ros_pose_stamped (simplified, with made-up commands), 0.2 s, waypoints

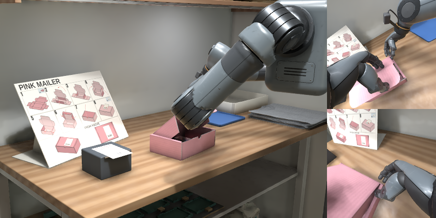R 518 -187 874, -30 60 -74, 93 3 -36, 32, tips 17 22 124, 26 71 124, 6 70 124, -15 71 121. L 405 -107 967, -11 -12 -99, -98 17 9, 53, tips 17 -17 124, 27 -80 125, 6 -93 125, -16 -90 121. Base. Camera -160 1202 1292, 48 -85 -23, -87 -49 1
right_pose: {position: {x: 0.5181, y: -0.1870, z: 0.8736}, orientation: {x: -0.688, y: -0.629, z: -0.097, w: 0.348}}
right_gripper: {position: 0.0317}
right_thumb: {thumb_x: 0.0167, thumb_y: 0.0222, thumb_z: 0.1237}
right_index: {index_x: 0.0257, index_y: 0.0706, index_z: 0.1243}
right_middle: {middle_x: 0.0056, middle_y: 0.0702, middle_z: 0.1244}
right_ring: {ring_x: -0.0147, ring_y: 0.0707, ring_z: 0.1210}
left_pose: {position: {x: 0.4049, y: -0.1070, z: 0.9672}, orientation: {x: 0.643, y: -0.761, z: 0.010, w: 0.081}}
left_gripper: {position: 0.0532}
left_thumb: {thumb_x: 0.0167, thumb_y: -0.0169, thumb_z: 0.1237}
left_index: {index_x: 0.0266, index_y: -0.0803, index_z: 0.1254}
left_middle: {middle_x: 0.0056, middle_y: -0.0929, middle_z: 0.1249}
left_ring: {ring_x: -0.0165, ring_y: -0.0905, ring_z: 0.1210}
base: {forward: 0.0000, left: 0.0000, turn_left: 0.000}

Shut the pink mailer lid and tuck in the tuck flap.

right_pose: {position: {x: 0.5173, y: -0.1878, z: 0.8631}, orientation: {x: -0.690, y: -0.630, z: -0.099, w: 0.344}}
right_gripper: {position: 0.0167}
right_thumb: {thumb_x: 0.0117, thumb_y: 0.0373, thumb_z: 0.1207}
right_index: {index_x: 0.0253, index_y: 0.0712, index_z: 0.1243}
right_middle: {middle_x: 0.0056, middle_y: 0.0695, middle_z: 0.1243}
right_ring: {ring_x: -0.0144, ring_y: 0.0709, ring_z: 0.1211}
left_pose: {position: {x: 0.4093, y: -0.1077, z: 0.9639}, orientation: {x: 0.642, y: -0.763, z: 0.027, w: 0.073}}
left_gripper: {position: 0.0488}
left_thumb: {thumb_x: 0.0167, thumb_y: -0.0218, thumb_z: 0.1232}
left_index: {index_x: 0.0267, index_y: -0.0813, index_z: 0.1248}
left_middle: {middle_x: 0.0056, middle_y: -0.0919, middle_z: 0.1244}
left_ring: {ring_x: -0.0165, ring_y: -0.0906, ring_z: 0.1209}
